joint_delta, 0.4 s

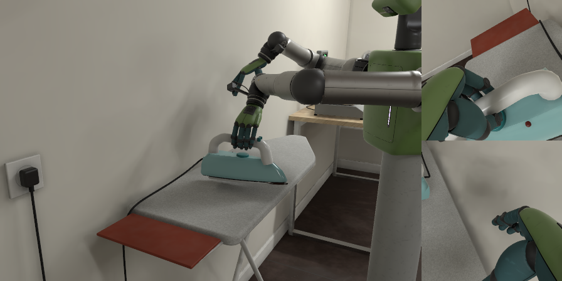R joints 102 84 -80 125 80 -79 40, 450 -357 1163, 0 0 -100, 100 2 0, 96, tips 15 -12 123, 21 106 124, 4 106 125, -13 107 122, -28 104 102. L joints 91 -7 -95 78 66 -112 145, 532 -89 1027, 12 -7 -99, -47 -88 0, 0, tips 17 -39 123, 26 -57 124, 5 -50 123, -12 -54 121, -28 -66 109. Camera 720 1071 1356, -8 -96 -26, -100 8 0

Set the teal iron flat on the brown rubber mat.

R500501500501500500500500 L507500508499507492493500t503464480i494522490m500505497r500505498l502504499
